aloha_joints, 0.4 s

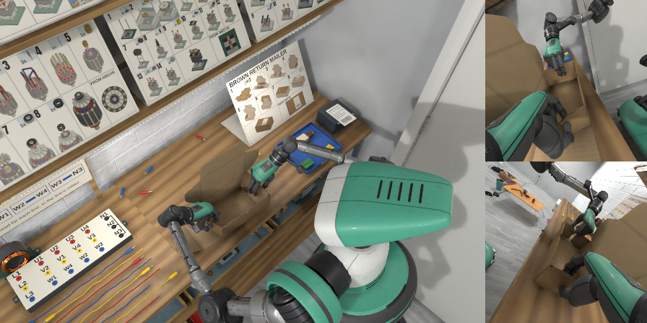R joints 43 43 -40 97 85 -68 -50, 495 -118 53, 4 12 -99, 19 97 12, 22, tips 15 38 124, 23 73 125, 7 75 125, -10 43 56, -22 42 51. L joints 44 23 -24 74 80 -92 -54, 506 113 45, -26 -18 -95, -17 97 -14, 0, tips 18 -36 107, 20 -51 106, 7 -45 63, -10 -44 56, -22 -42 51. Torso joints 235. Base. Camera -110 576 1410, 44 -43 -79, -69 -73 1
[0.775, 0.396, -0.422, 1.291, 1.396, -1.614, -0.944, 0.00, 0.018, -0.036, 0.107, 0.020, -0.051, 0.106, 0.007, -0.045, 0.063, -0.010, -0.044, 0.056, -0.022, -0.042, 0.051, 0.749, 0.748, -0.697, 1.686, 1.491, -1.182, -0.866, 0.23, 0.015, 0.038, 0.124, 0.023, 0.073, 0.125, 0.007, 0.075, 0.125, -0.010, 0.043, 0.056, -0.022, 0.042, 0.051, 0.235, 0.000, 0.000, 0.000]

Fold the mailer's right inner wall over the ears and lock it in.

[0.777, 0.393, -0.425, 1.274, 1.395, -1.616, -0.951, 0.00, 0.020, -0.053, 0.097, 0.023, -0.036, 0.095, 0.007, -0.045, 0.063, -0.010, -0.044, 0.055, -0.022, -0.042, 0.051, 0.761, 0.732, -0.715, 1.663, 1.469, -1.191, -0.860, 0.51, 0.015, 0.020, 0.124, 0.023, 0.081, 0.125, 0.006, 0.084, 0.125, -0.010, 0.040, 0.066, -0.022, 0.040, 0.057, 0.235, 0.000, 0.000, 0.000]
